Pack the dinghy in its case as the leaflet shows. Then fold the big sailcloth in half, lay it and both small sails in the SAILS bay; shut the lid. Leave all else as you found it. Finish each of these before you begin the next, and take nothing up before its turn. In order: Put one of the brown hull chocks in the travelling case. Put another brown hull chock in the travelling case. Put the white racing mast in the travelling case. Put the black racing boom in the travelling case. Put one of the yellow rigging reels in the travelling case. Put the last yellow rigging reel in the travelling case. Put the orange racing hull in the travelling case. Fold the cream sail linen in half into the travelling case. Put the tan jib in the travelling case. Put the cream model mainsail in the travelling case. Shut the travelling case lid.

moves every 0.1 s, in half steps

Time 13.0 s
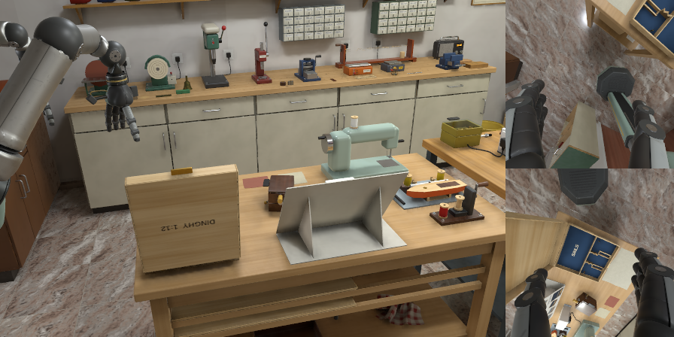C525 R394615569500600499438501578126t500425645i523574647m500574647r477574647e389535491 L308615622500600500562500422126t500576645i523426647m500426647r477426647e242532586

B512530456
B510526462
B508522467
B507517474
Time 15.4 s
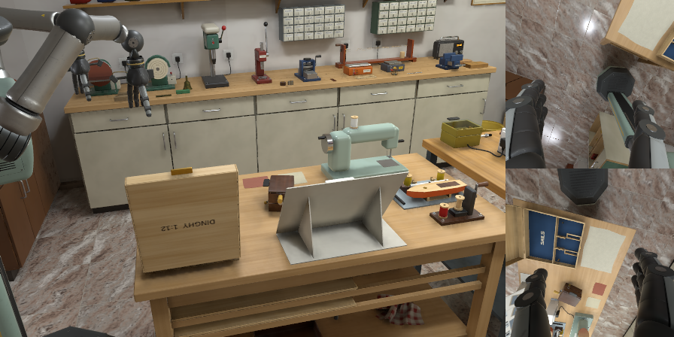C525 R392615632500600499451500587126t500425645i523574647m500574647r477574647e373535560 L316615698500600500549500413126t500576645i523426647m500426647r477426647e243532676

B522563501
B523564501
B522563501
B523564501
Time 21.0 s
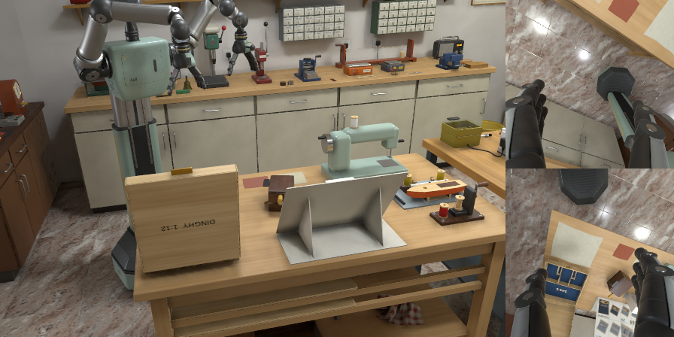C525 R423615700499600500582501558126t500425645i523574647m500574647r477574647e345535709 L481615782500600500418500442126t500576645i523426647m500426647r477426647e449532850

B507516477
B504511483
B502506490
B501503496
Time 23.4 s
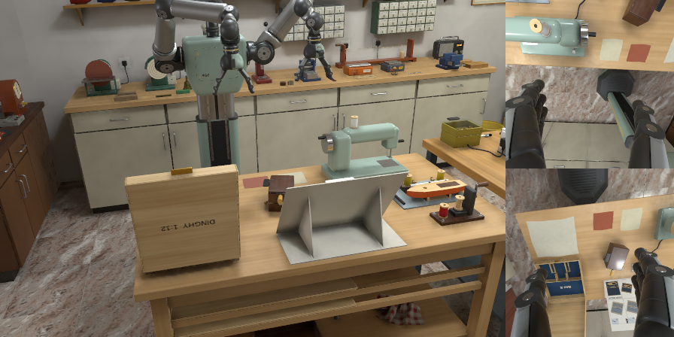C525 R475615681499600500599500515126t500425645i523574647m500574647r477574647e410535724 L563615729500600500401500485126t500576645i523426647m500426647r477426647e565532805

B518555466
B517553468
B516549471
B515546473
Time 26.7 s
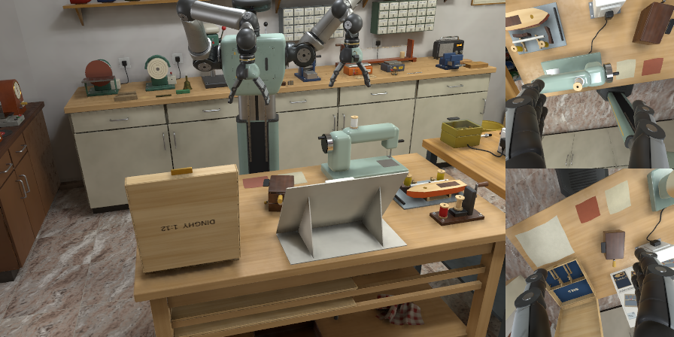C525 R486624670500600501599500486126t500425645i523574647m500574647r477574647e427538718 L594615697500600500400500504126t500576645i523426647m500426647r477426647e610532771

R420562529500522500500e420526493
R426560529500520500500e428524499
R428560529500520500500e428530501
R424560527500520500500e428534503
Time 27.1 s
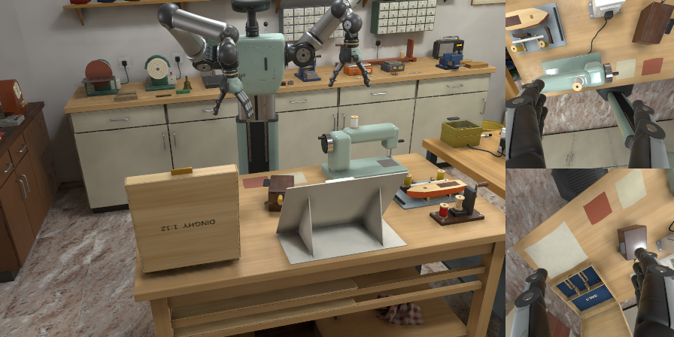C525 R469638676500600500595500470126t500425645i523574647m500574647r477574647e409544718 L594615697500600500400500504126t500576645i523426647m500426647r477426647e610532771

R420562527500520500500e430534507
R420562529500522500500
R422562527500522500500
R424560527500520500500
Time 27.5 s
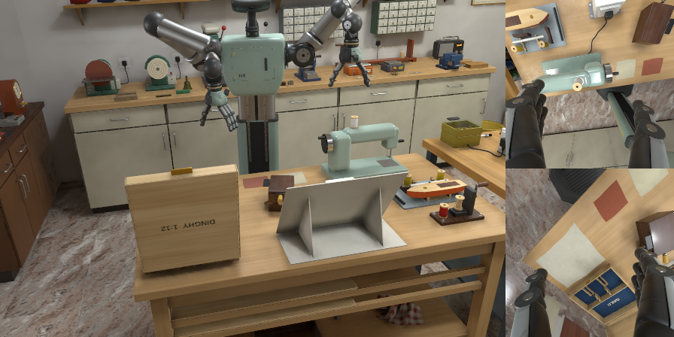C525 R454650681500600500590500456126t500425645i523574647m500574647r477574647e393552720 L594615697500600500400500504126t500576645i523426647m500426647r477426647e610532771

R422562529500520500500
R422562527500520500500
R424560527500520500500e436556523
R424560527500520500500
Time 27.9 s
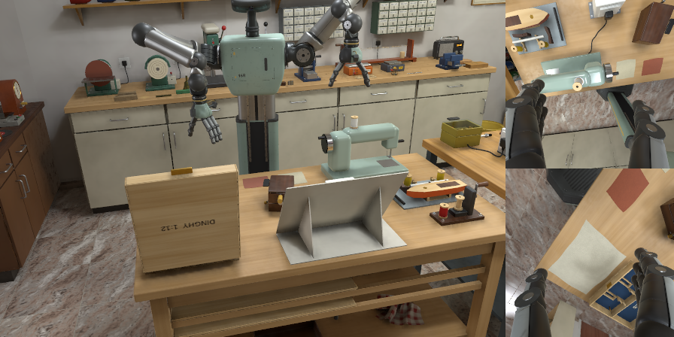C525 R437664686500600500582500443126t500425645i523574647m500574647r477574647e378563725 L594615697500600500400500504126t500576645i523426647m500426647r477426647e610532771

R424560525498522500500
R426562527498522500500e446558536
R432568525500518500500e448568534
R440568521500516500500e458566530
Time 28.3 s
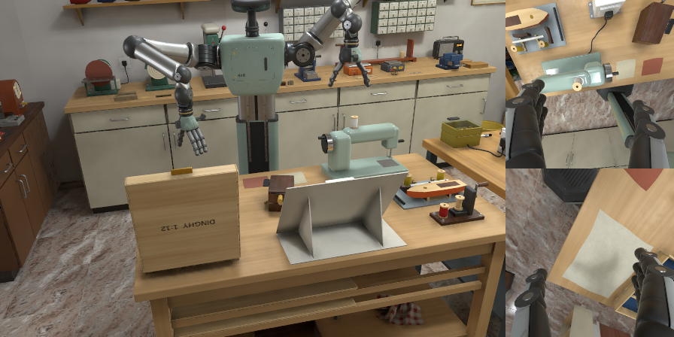C525 R419681692501600500571500429126t500425645i523574647m500574647r477574647e365577733 L593615697500600500400500504126t500576645i523426647m500426647r477426647e610532771

R464542512e478540518
hold
hold
R502496502
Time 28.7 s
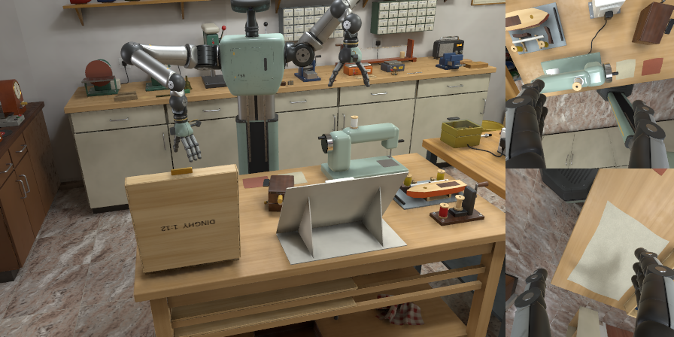C525 R414686694500600500568500427126t500425645i523574647m500574647r477574647e362582736 L593615697500600500400500504126t500576645i523426647m500426647r477426647e610532771

hold
L500498504
L502498504498496500500
L508498504498490502500
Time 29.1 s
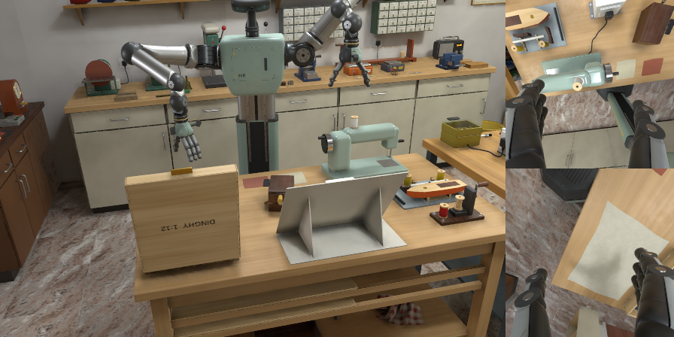C525 R414686694500600500568500427126t500425645i523574647m500574647r477574647e362582736 L594615697500600500400500503126t500576645i523426647m500426647r477426647e610532772

L516496504496486504500
L520496504494482506500e510508514
L522496504494478506500
L524496504494476508500
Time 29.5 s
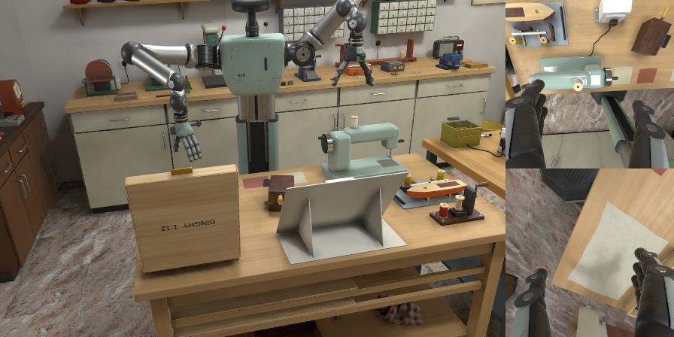C525 R414686694500600500568500427126t500425645i523574647m500574647r477574647e362582736 L598614697496600496401496490126t500576645i523426647m500426647r477426647e613535775

L528498506494472510500e518520524
L532500506494466512500e520522528
L534502508492464512500e524528530
L536506508492460514500e526534532
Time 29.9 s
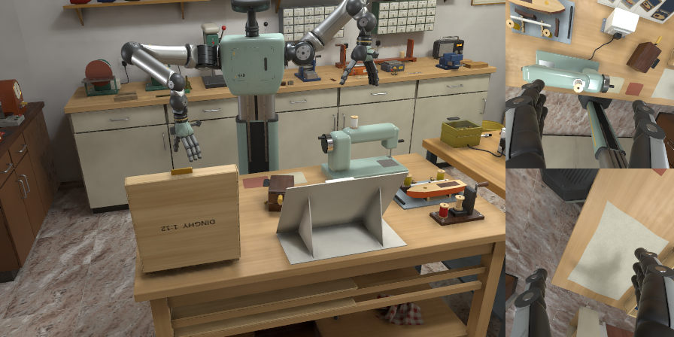C525 R414686694500600500568500427126t500425645i523574647m500574647r477574647e362582736 L603614697490599490406487469126t500576645i523426647m500426647r477426647e618540782

L534508508494458518500e526538530
L534512506496458520500e528542526
L532516504496456522500e530546526
L528520502498454524500
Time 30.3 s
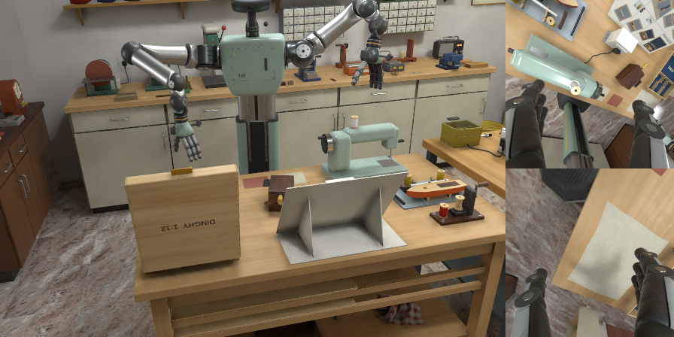C525 R414686694500600500568500427126t500425645i523574647m500574647r477574647e362582736 L612618698479596480426471439126t500576645i523426647m500426647r477426647e624550789

L526524502500454526500
L522530498500454528500
L516534494502454530500e530566512
L508536488506456530500e530570502
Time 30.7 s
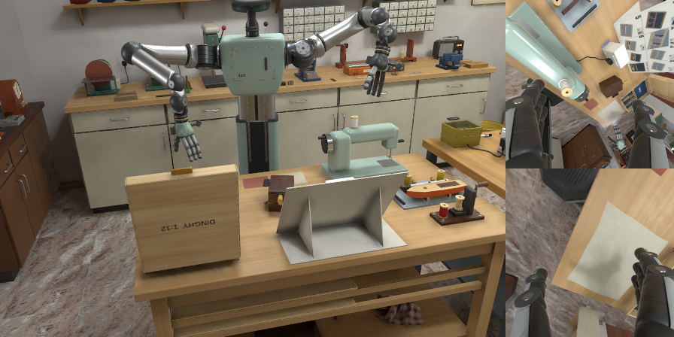C525 R414686694500600500568500427126t500425645i523574647m500574647r477574647e362582736 L617624697467590471461459418126t500576645i523426647m500426647r477426647e631563794

L502538484508458530500e526566494
L496540480510460532500e524566490
L488540474512462534500e522566480
L480540470514464532500e520566474
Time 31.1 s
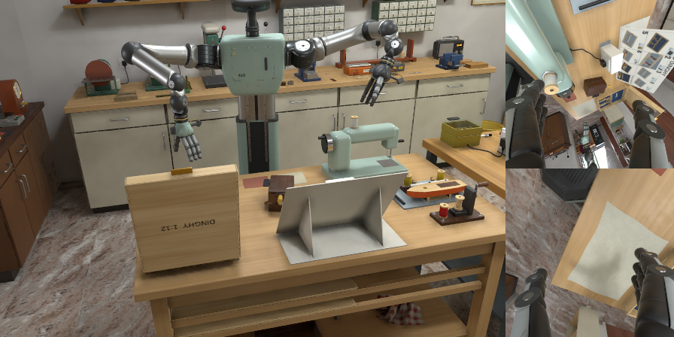C525 R414686694500600500568500427126t500425645i523574647m500574647r477574647e362582736 L616634692455582466498461408126t500576645i523426647m500426647r477426647e636578792

L474538464516464530500e516562466
L468534462518468530500e514556462
L464530460520470528500e510546456
L460526456522472526500e508542448
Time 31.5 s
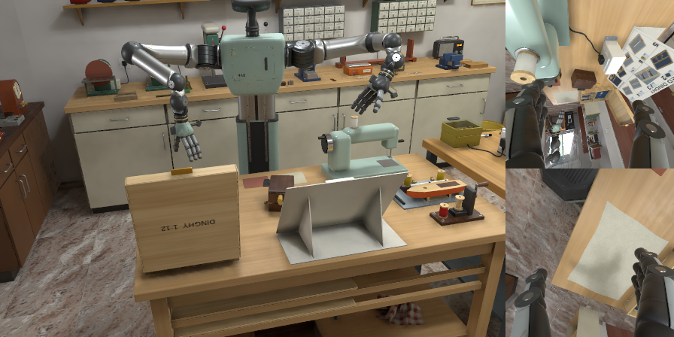C525 R415686694500600500568500427126t500425645i523574647m500574647r477574647e362582736 L610641684446576464526475407126t500576645i523426647m500426647r477426647e639590784

L458522456522474522500e506536446
L456516456522476518500e501526444
L456512456524476516500e499514442
L458508458524478514500e497508442
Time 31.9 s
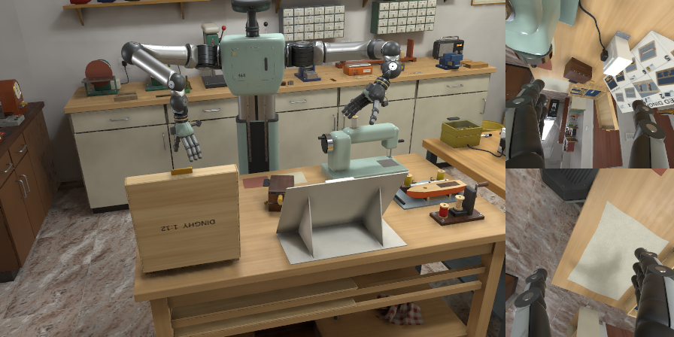C525 R415686694500600500568500427126t500425645i523574647m500574647r477574647e362582736 L601646674441574467547497412126t500576645i523426647m500426647r477426647e640596772

L460506460522478512500
L464500460522478508500
Re502500500 L470496462520478504500e492488446
L474492464520478502500e490478452
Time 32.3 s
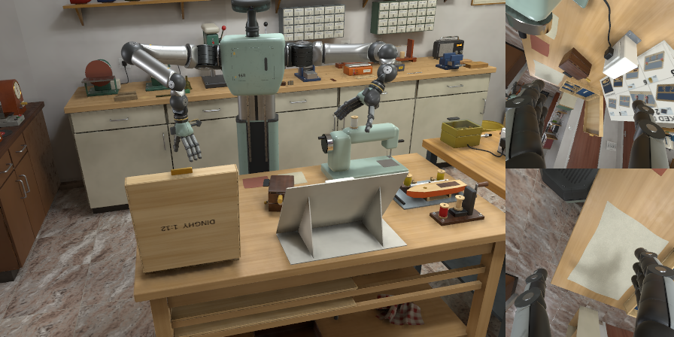C525 R414686694500600500568500427126t500425645i523574647m500574647r477574647e362582736 L592647664441575471561518423126t500576645i523426647m500426647r477426647e638596760

L478488464520476500500e488474452
L484488468518478498500e488474456
L490486474516478498500e488472464
L494482476514478496500e486466466
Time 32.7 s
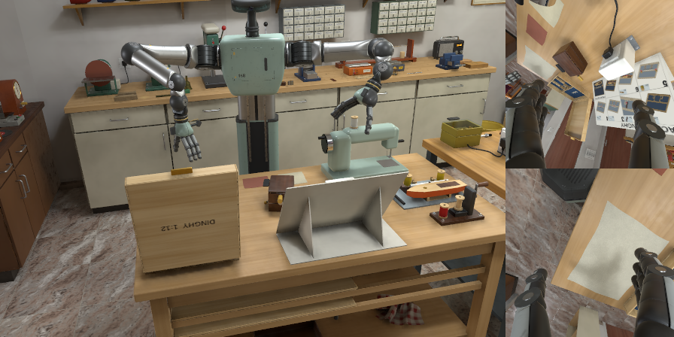C525 R414686694500600500568500427126t500425645i523574647m500574647r477574647e362582736 L589645656446579472574528438126t500576645i523426647m500426647r477426647e636590751

L498482478512478494500e488466472
L502480480510480494500e488468476
L504480482508480496500e488468480
L508482484506482496500e488472482
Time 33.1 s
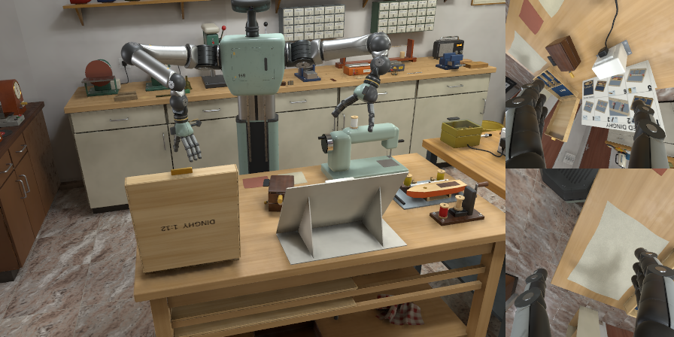C525 R414686694500600500568500427126t500425645i523574647m500574647r477574647e362582736 L590641651454584470583530454126t500576645i523426647m500426647r477426647e633583747

L510482486506482494500e490474486
L508482490504484494500e490474488
L508482492504486496500e490474490
L508484494502488498500e492480492
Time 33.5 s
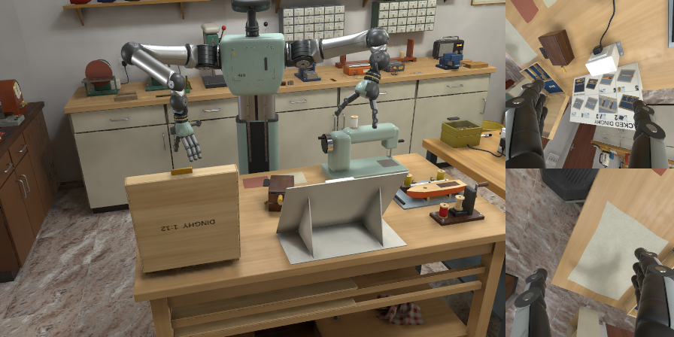C525 R414686694500600500568500427126t500425645i523574647m500574647r477574647e362582736 L592638648460586469589528464126t500576645i523426647m500426647r477426647e631578745

L508488496502490498500e494486494
L506492498502494498500e494488494
L502494500500496498500
hold
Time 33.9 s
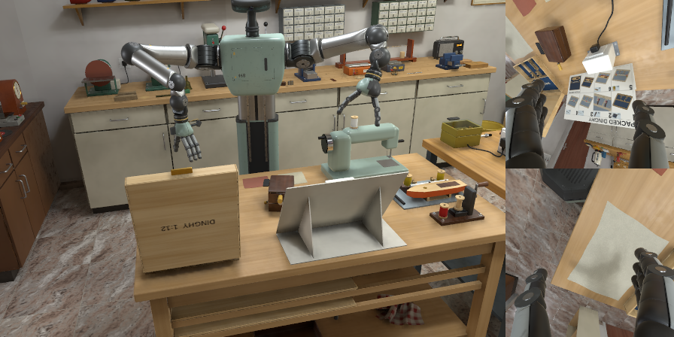C525 R414686694500600500568500427126t500425645i523574647m500574647r477574647e362582736 L593636646464587467592527471126t500576645i523426647m500426647r477426647e631576745

hold
hold
L500498502
L504502502502500500500t500498500i500502500m500502500r500502500
L516516506504498498500t500494500i500506500m500506500r500506500
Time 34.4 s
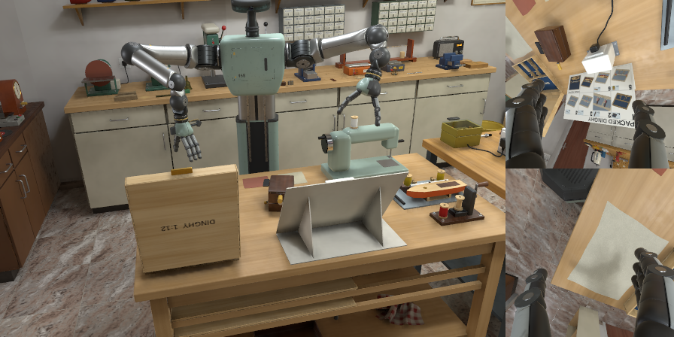C525 R414686694500600500568500427126t500425645i523574647m500574647r477574647e362582736 L594636646464587468592527471126t500575645i523426647m500426647r477426647e631576744

L526532508506494498500t500491500i500509500m500509500r500509500e502516494
L532538510508492498500t500490500i500510500m500510500r500510500e502518492
L534540510508494498500t500490500i500510500m500510500r500510500
L532538508508494496500t500492500i500511500m500511500r500511500
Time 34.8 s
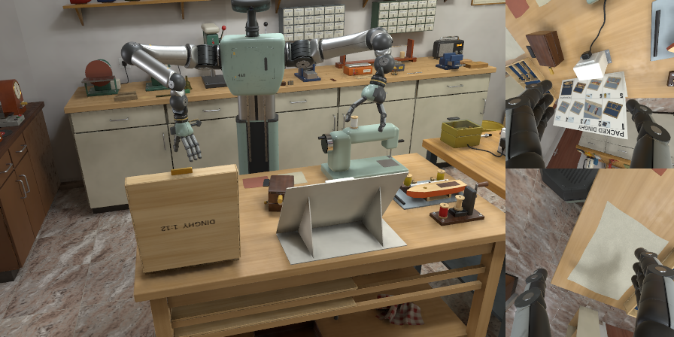C525 R414686694500600500568500427126t500425645i523574647m500574647r477574647e362582736 L600643648466589470593527476111t500566645i523437647m500437647r477437647e631579744

L532536508508492496500t500493500i500511500m500511500r500511500
L532536510508494496500t500494500i500511500m500511500r500511500
L534538510508494496500t500494500i500511500m500511500r500511500e498516488
L532538508508492496500t500493500i500511500m500511500r500511500
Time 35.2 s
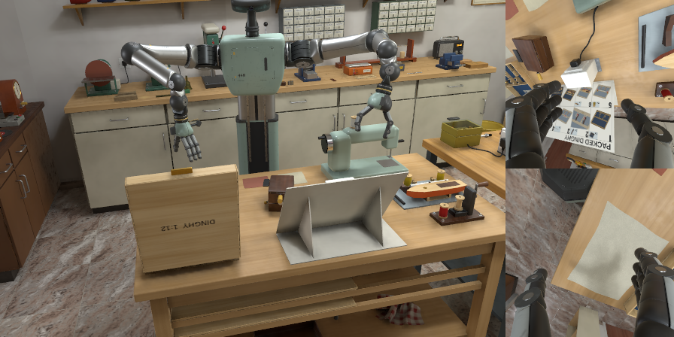C525 R414686694500600500568500427126t500425645i523574647m500574647r477574647e362582736 L608653650471592475595526483088t500557646i523451647m500451647r477451647e631582742

L532538510508492498500t500492499i500511500m500511500r500511500
L532536508506494498500t500491499i500512500m500512500r500512500
L532538508506494496500t500490500i500512500m500512500r500512500
L532538508508492496500t500490500i500512500m500512500r500512500
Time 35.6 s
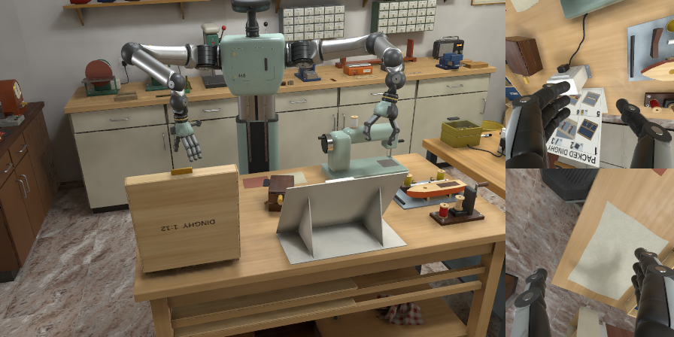C525 R414686694500600500568500427126t500425645i523574647m500574647r477574647e362582736 L616662651474594479596525489066t500549645i523464647m500464647r477464647e631584740

L532538510508492496500t500490500i500512500m500512500r500512500
L532538510508492496500t500490500i500511500m500511500r500511500
L534540510506492496500t500489500i500506500m500506500r500506500
L532538508506494496500t500489500i500504500m500504500r500504500
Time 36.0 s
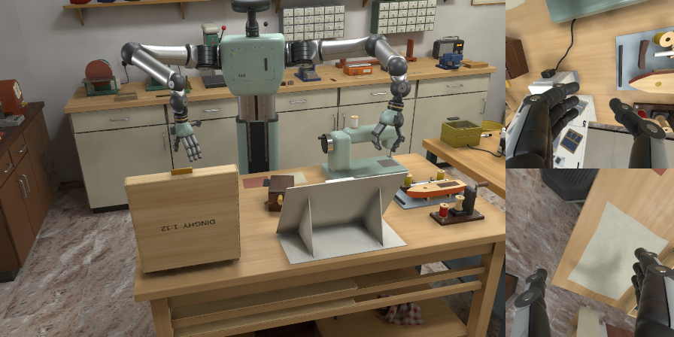C525 R414686694500600500568500427126t500425645i523574647m500574647r477574647e362582736 L624671653477596483597523497043t500538645i523477647m500477647r477477647e630586737

L532536508506494494500t500488500
L532538508508492494500t500488500i500502500m500502500r500502500
L532538510508492496500t500491497i500506498m500506498r500506498e490522476
L532538508506492496500t500499500i500501500m500501500r500501500e492530478
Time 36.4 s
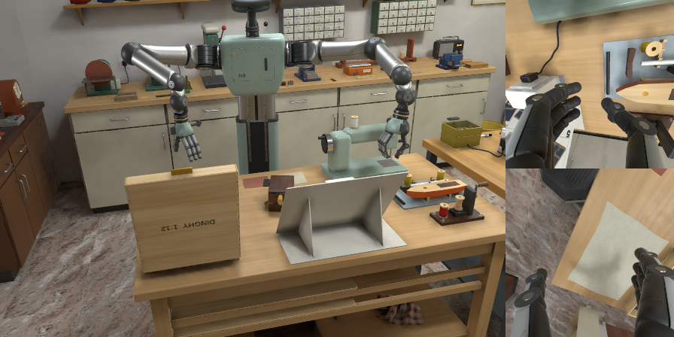C525 R414686694500600500568500427126t500425645i523574647m500574647r477574647e362582736 L631680654481597488598519503028t500525645i523479647m500479647r477479647e628589733

L532540510506492496500t500498500e490522478
L532538510506492496500t500494499i500501500m500501500r500501500
L532536508506492494500t500485495i500507498m500507498r500507498
L532538508506494494500t500499500i500499500m500499500r500499500
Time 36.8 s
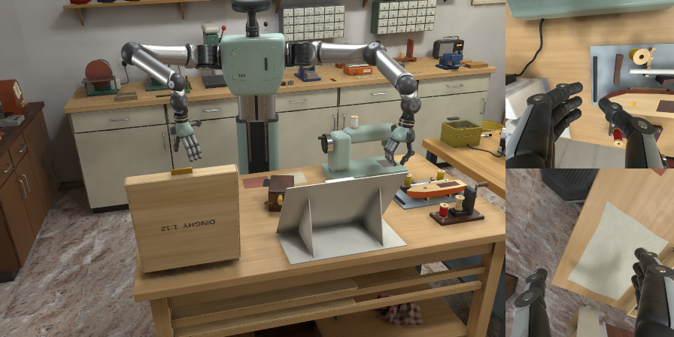C525 R415686694500600500568500427126t500425645i523574647m500574647r477574647e362582736 L639689656485599492598516510020t500520644i523482646m500482646r477482646e626593729

L532538510506494494500
L532538508506492496500e478534466
L530538508506492496500
L528540510508492494500
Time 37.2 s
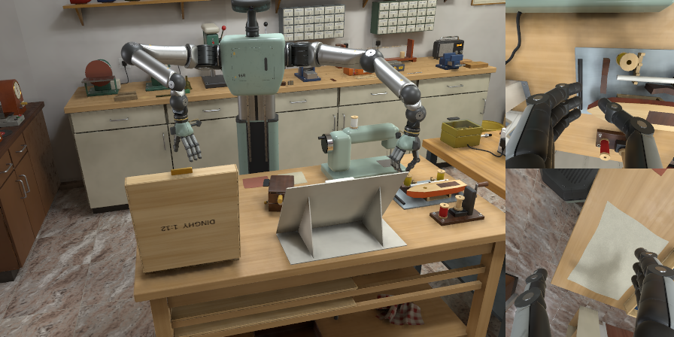C525 R414686694500600500568500427126t500425645i523574647m500574647r477574647e362582736 L646697657488599495598512515024t500522644i523480646m500480646r477480646e621600722

L522538508506492494500
L516536506
L510528506
L504514504
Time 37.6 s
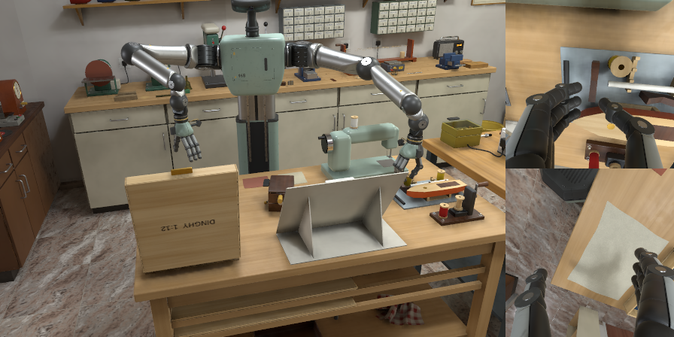C525 R414686694500600500568500427126t500425645i523574647m500574647r477574647e362582736 L651706658491600498598509520025t500523645i523480646m500480646r477480646e617606718

hold
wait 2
L498498504
hold
L498496506
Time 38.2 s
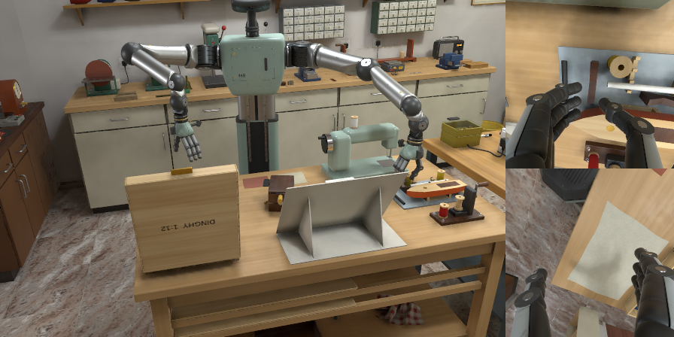C525 R414686694500600500568500427126t500425645i523574647m500574647r477574647e362582736 L651707658491600498598509520025t500523645i523480646m500480646r477480646e617607718

hold
hold
L496500502
L494516502
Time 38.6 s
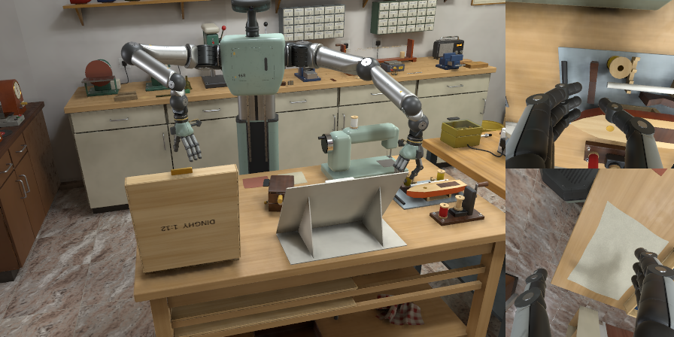C525 R414686694500600500568500427126t500425645i523574647m500574647r477574647e362582736 L651707658491600498598509520025t500523645i523480646m500480646r477480646e617606718

L494534502
L496536502
L496532504
L498528504500500500500
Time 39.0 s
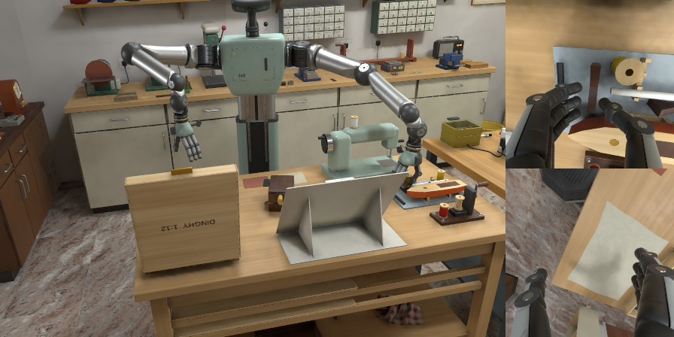C525 R414686694500600500568500427126t500425645i523574647m500574647r477574647e362582736 L650715658491600498598509519025t500523645i523480646m500480646r477480646e614612716

L498526504
L498514502
L498502502
L498498504
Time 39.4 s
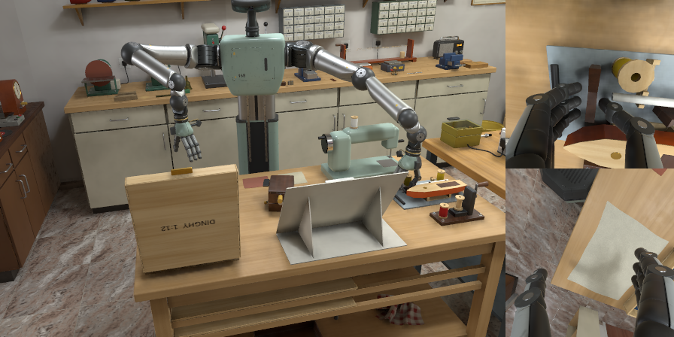C525 R414686694500600500568500427126t500425645i523574647m500574647r477574647e362582736 L651719658491600499598509520025t500523645i523480646m500480646r477480647e612616715

Lt500499500i500501500m500501500r500502500
Lt500496500i500505500m500505500r500505500
hold
Lt500496500i500505500m500505500r500505500
